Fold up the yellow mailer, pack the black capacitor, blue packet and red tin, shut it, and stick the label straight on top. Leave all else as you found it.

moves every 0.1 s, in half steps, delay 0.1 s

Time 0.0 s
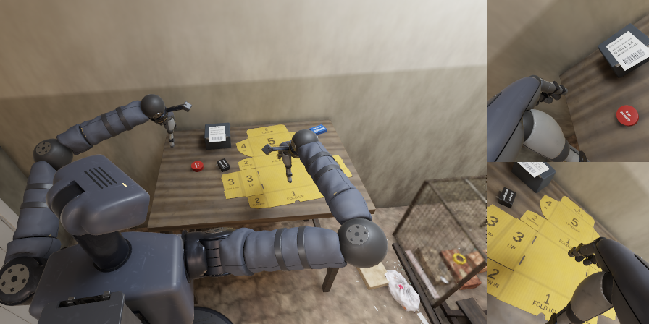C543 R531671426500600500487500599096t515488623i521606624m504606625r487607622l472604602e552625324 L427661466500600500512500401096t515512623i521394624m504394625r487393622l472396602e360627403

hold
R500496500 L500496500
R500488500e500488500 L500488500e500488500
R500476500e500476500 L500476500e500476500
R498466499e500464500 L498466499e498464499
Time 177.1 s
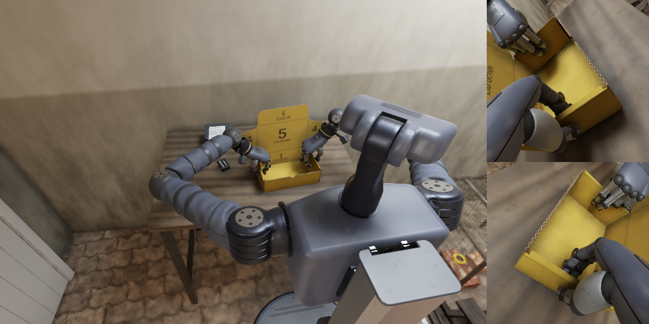C543 R566704464513599502403513481009t515537623i524561624m506561623r489542557l478541552e646662425 L511705453500600501401500484003t516465624i522447625m506447624r490457556l478459551e436652393

R498506506499500497500t503534482i497483493m499486494r500501499
hold
hold
hold
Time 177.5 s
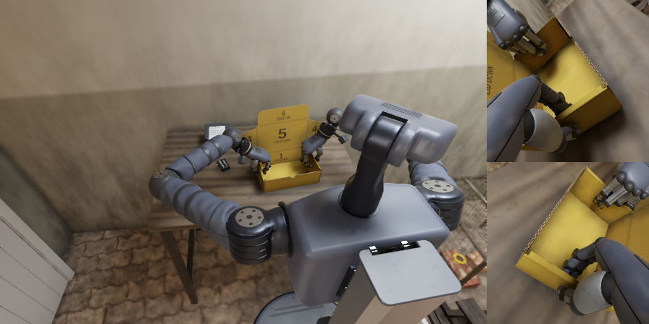C543 R566704464515599502403515482009t515537623i523560624m505561623r490543557l478541552e645662426 L511705453500600501401500484003t516465624i522447625m506447624r490457556l478459551e436652393

R496506505501500492500
R496506505504500486500
R494508504503500484500
R496508505503500484500
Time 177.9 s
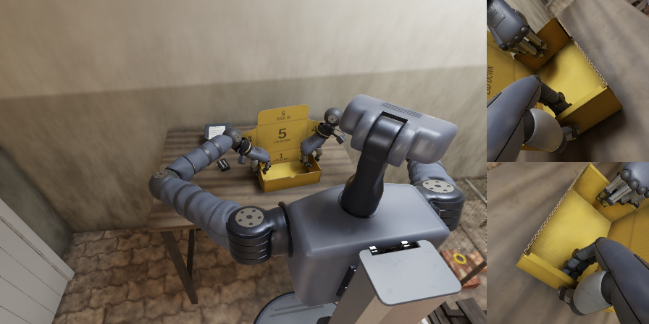C543 R566704464521598503404521482008t515537623i523560624m505561623r490543556l478541552e644661426 L511705453500600501401500484003t516465624i522447625m506447624r490457556l478459551e436652393

R496506505501500487500t503535481m500488494r500500499l501501499
hold
R498506506
hold
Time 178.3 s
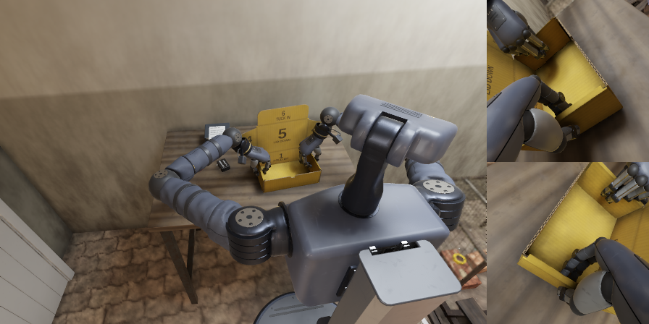C543 R566704464527596504405527482008t515537623i523559623m505560623r490543556l478542551e641660428 L511705453500600501401500484003t516465624i522447625m506447624r490457556l478459551e436652393

hold
R498514506498500504500t502533482m500489495
R500520506499500508500t502532483i498485494m500490496
R502526505496500514500
R502534505496500520500t505531484i499488495m500489495
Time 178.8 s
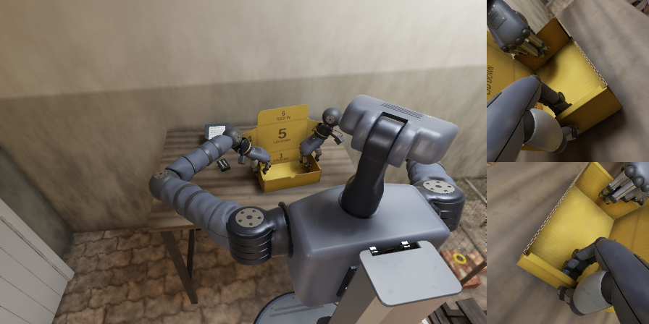C543 R566705464522597504404522482007t515537623i522559623m506560623r490543556l478542551e642661427 L511705453500600501401500484003t516465624i522447625m506447624r490457556l478459551e436652393

R504540506494500526500
R504542506494500526500
R506542507493500517500t504531484i498491497m499493497
Rt504532484
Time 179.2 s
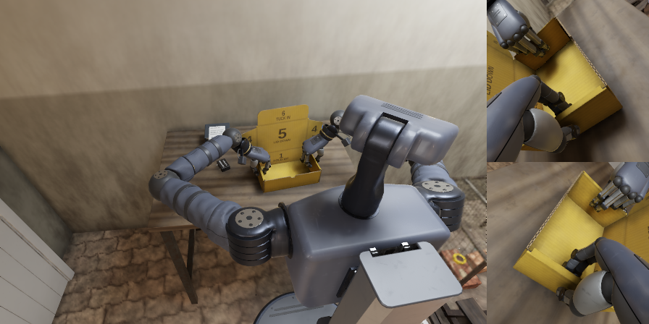C543 R566705464505600503402506481006t516535623i523555622m506556621r490544556l478542551e647665423 L511705453500600502401500483003t515465624i522447625m506447624r490457556l478459551e436652393

hold
hold
hold
R504546506494504493500t503529486i499493497m500496497
R500548504495504485500t503528488i499494498m500497498
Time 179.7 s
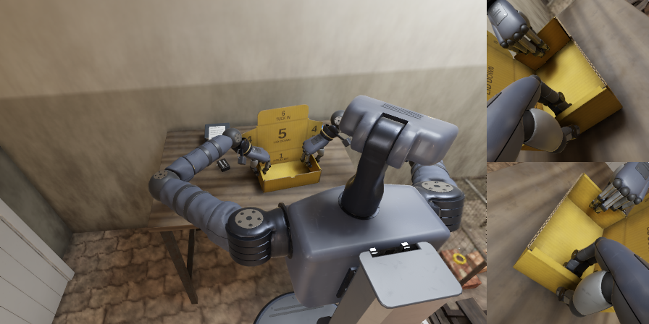C543 R566705464505600503402506480005t516535623i522556622m506556621r490544556l478542551e647665423 L511705453500600502401501483003t515465624i522447625m506447624r490457556l478459551e436652393

R498548504496504479500t503526489i499495498
R498548504495502481500t503524490i499496499m500498500e483498510
R498546504495502487500m500499500
R501542503i500497499l500500501
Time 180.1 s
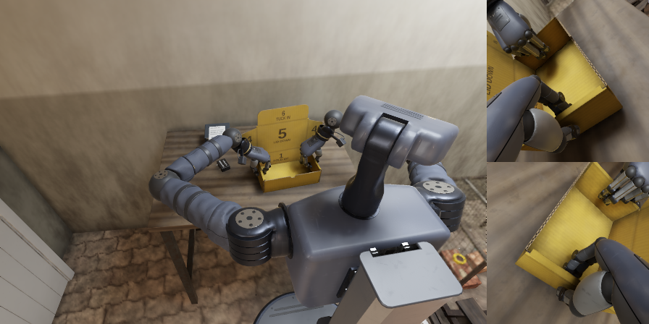C543 R566707464520598506404521481004t516535623i522555622m506555621r490543553l478542550e643662426 L511705453500600501401500483003t515465624i522447625m506447624r490457556l478459551e436652393

R503540503494502500500t502523491
Ri500498499
hold
Rt502523491
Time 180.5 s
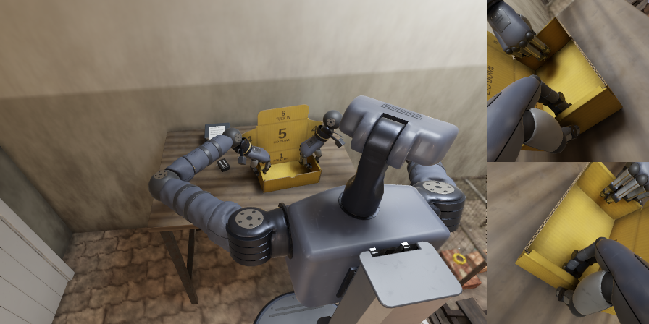C543 R566707464520598506404521482005t516535623i522555622m506555620r490543552l478542551e643662426 L511705453500600501401500483003t515465624i522447625m506447624r490457556l478459551e436652393

hold
Rm500500501
hold
hold
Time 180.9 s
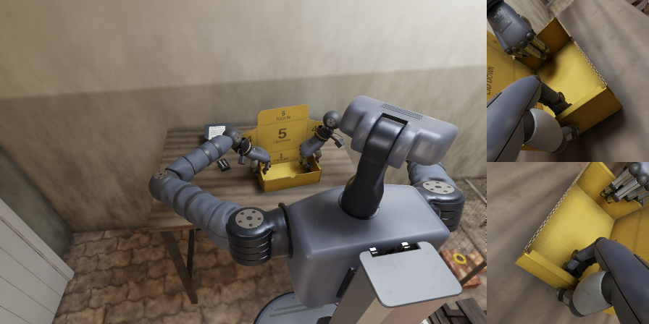C543 R566707464520598506404521482005t516535623i522555622m506555621r490543552l478542551e643662426 L511705453500600501401500483003t515465624i522447625m506447624r490457556l478459551e436652393

Rm500499499
hold
hold
R503540503492502503500
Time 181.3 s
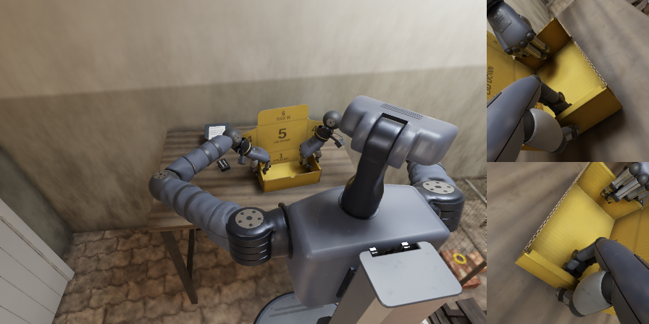C543 R566707464521598506404521482005t516535623i522555622m506555621r490543552l478542551e643662426 L511705453500600501401500483003t515465624i522447625m506447624r490457556l478459551e436652393

R504544502t502522491
R504546502491502505500t502523491
R504550502490502504500
R506548502490502504500
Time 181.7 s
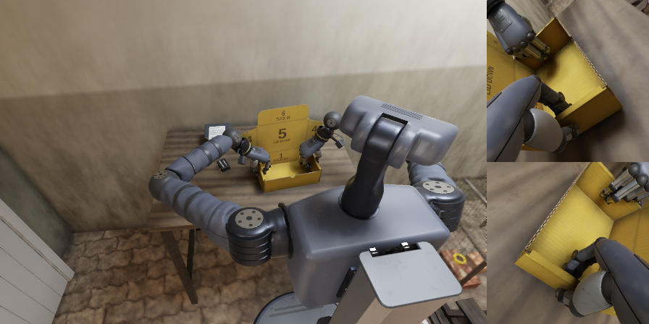C543 R566708464518598507404519482006t516534623i522554622m506555620r490543552l478542551e644662426 L511705453500600501401500483003t515465624i522447625m506447624r490457556l478459551e436652393

R506548502
Rm500501500
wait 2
R506538502t501513496r500500502 L498522499t502479492i499510496m499509496
R506532502t499500500i500500501m500499500r500500501 L498518499t500499500i500501500m500501500
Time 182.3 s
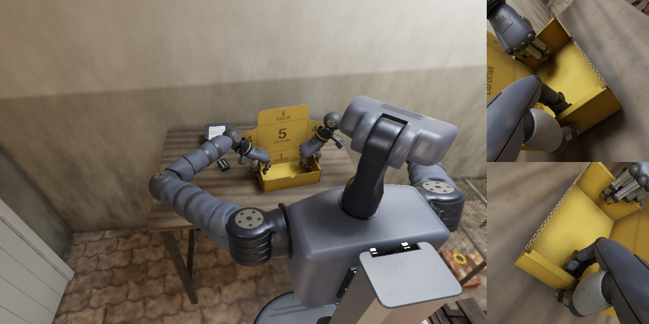C543 R565708464518598507404519481007t516533624i522554622m506556620r490542551l478542551e644663426 L511705453500600501401500484003t515465624i522447625m506447624r490457556l478459551e436652393

R507524503t500499500i500502500m500501500 L500512500t500502500i500499500m500499500
R508514501t500498499i500503500m500503500r500500501 L498502499t500502500i500497500m500497500
R510504502t500498499i500505500m500504500 L500478500t500503499i499497499m500497499
R508496501t500495500i501507502m500506502r500499503l500499501 L498450499t500500499i499500499m500500499
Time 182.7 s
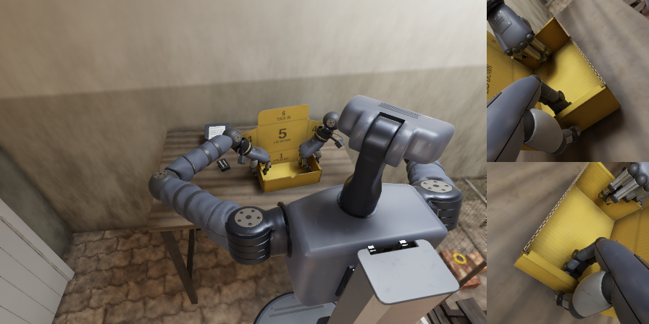C543 R566708464518598504404519481013t516529623i522556622m506558620r490542550l478542551e644663426 L511704453500600500401500484010t515468624i522443626m506443625r490457556l478459551e436651393

R506490502i501508502m500507503r500498512l501498504 L495424487500498500500t500508500i500490499m500491499r500501502l500501502
R502484501t499497501i501507503m500507504r499499512l501499503 L487414473500492500500t500505501i501491500m500491500r500502506l501503503
R498476499i501505502m500505503r499499509l501498505 L475436472499480497500t500512501i502482499m500482500r500501504l501502505e469464465
R499470497i500504501m500503501r499500509l500500503 L467466480498468495500t500517501i502476498m500476499r500502506
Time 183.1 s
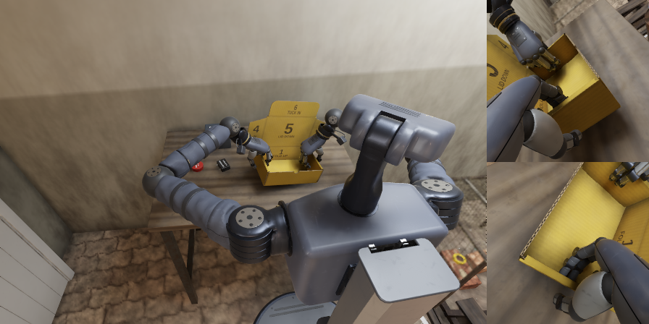C543 R566705464517598503403517482026t515525624i523565625m506566624r490540560l478541554e645662426 L509689450500600500402500480026t515474624i522432625m506433625r490458560l478461554e433646390

R501452498i500502500m500501500r500500509l500500502 L464488487496462494500t500523500i501469496m500469496r500501506l500500502
R505436498t500497500i500505500m501504500r500500504l501500502 L466496492496462494500t500521500i500470495m499470495r500502504l500500502
R514430488500504500500t500495500i500506500m500507500r500500499l501500501e518466499 L466498492498462495500i500490501m500484499r500500502
R524436480501510503500t500496500i500504500m500504500r500500498l500500501e533468490 L467500490498462495500i500504503m500502503l500500502
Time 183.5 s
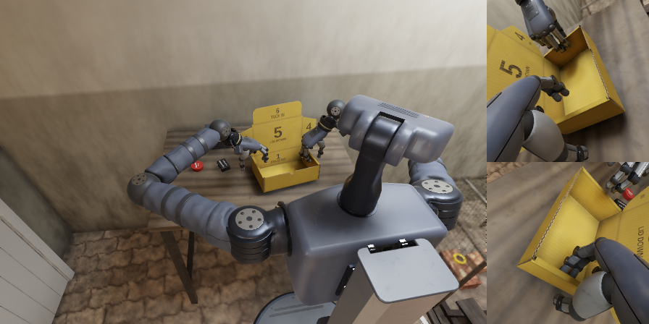C543 R567692463517599502403517483034t515523624i524571625m506572625r490540568l479540558e646656427 L501686447505600498413503451089t515500625i524396622m506395621r490460565l478461557e425642378

R530456485500518504500t500490500i500510500m500510500l500499501 L467500490498462495500m500510504
R531476494502524505500t500496500i500504500m500503500r500500499 L469500491495462496500i500506501l501500502
R529490499502528505500t500490500i500510500m500510500 L469498496495462496500m500504501
R527494503502528505500t500488500i500511500m500511500 L468498499498462495500
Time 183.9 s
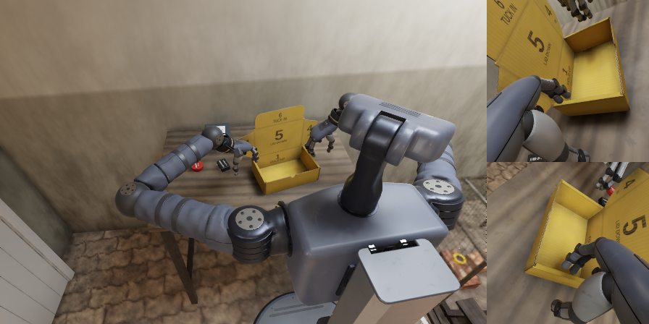C543 R573686461514599502401514496047t515516624i524578625m506578625r490540566l478539559e652654424 L495686445508600498428505431082t515502624i524405625m506404625r490460566l479461559e422641371

R527494503502528505500 L467500501498462495500
R526494500502528505500 L469500502498462495500
R526494500502528505500 L471500507498462495500
R527494503502528505500 L471500512497460497500
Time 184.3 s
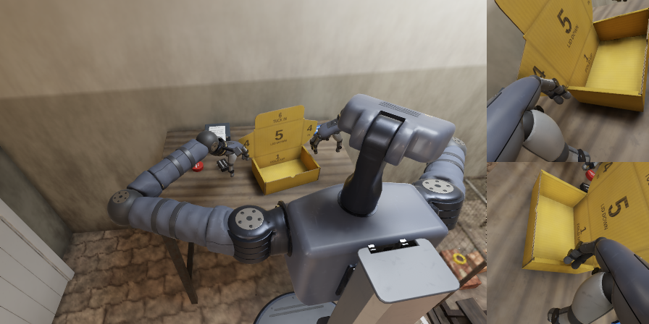C543 R579684461510599500402510520070t515504624i524589625m506589625r490540566l478539559e662653417 L488685446513599500453506412081t515502624i524406625m506405626r490460566l479461560e419641363

R527494503502528505500 L473500519497460497500
R527494503502528505500 L473500523498462495500
R525494502502528505500 L474502530498462495500
R526494500502528505500 L474502535498462495500
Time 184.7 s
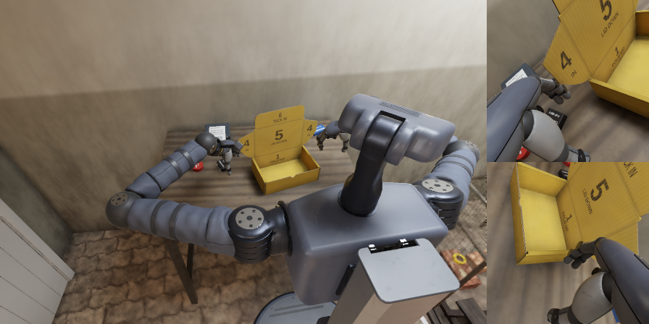C543 R584683462507600500407506537070t515504624i524589625m506589625r490540566l478539559e666653413 L483685450517599501477505403081t515502624i524406625m506405626r490460566l479461560e418641363

R528494501502528505500 L477502540498462495500
R528494501502528505500 L478502547497462497500e509498530
R525494502502528505500 L479504550497462497500e514496539
R525496502502528505500 L480502552498462495500
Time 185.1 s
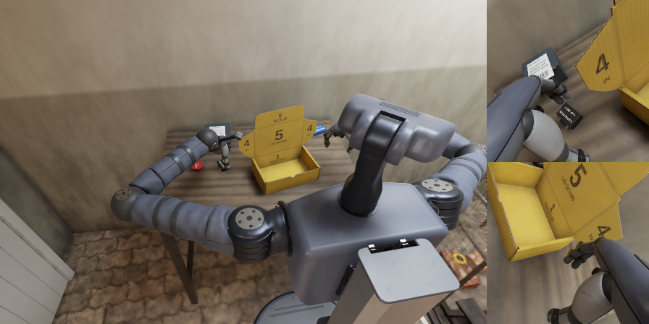C543 R590681462502600501419501558070t515504624i524589625m506589625r490540566l478539559e673651406 L477686460520598505509503400081t515502624i524406625m506405626r490460566l479461560e421641369

R527494503502526505500 L478504552498460495500
R528494501503526503500 L478506552497460497500
R526494500503528503500 L480522548499462497500
R526494500504528506500 L481542544499466497500
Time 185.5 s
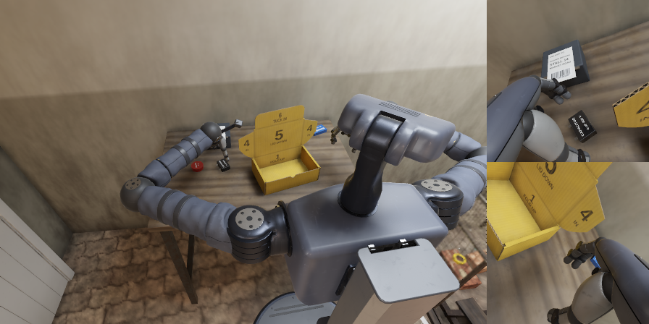C543 R596680463499600503432497573070t515504624i524589625m506589625r490540566l478539559e677650400 L473688472521597509537501407081t515502624i524406625m506405626r490460566l479461560e425642378

R527492503504528506500 L488564528499480497500
R523494501502526505500 L495570511
R513496499501516503500 L500548500e502512501
hold
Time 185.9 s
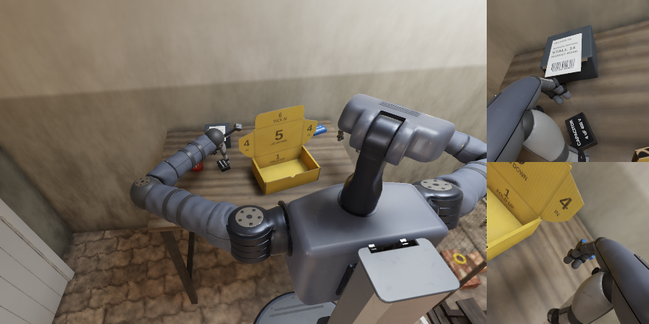C543 R600679463496600505445494583070t515504624i524589625m506589625r490540566l478539559e680649396 L471700475521597510545499411081t515502624i524406625m506405626r490460566l479461560e427647381

hold
L500500500500498500500
hold
R500500500 L498500499500500500500
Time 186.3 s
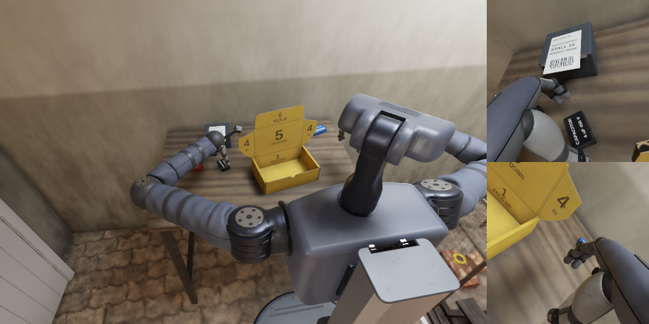C543 R600679463496600505446494584070t515504624i524589625m506589625r490540566l478539559e680648396 L471700475521597510545500411081t515502624i524406625m506405626r490460566l479461560e427647381

hold
hold
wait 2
R501500498
R502498496
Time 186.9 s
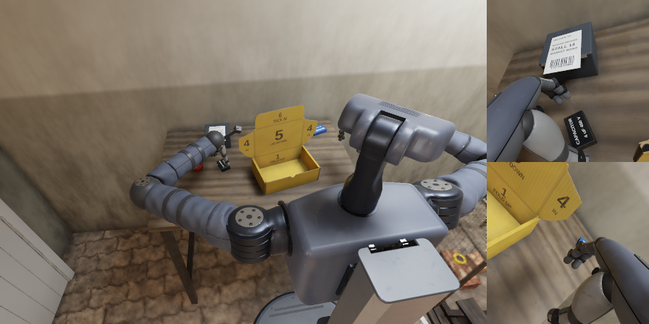C543 R600679463496600505446494584070t515504624i524589625m506589625r490540566l478539559e680648396 L471700475521597510545500411081t515502624i524406625m506405626r490460566l479461560e427647381

hold
hold
hold
L498512499506498492500
L494524498510498481500i500501501
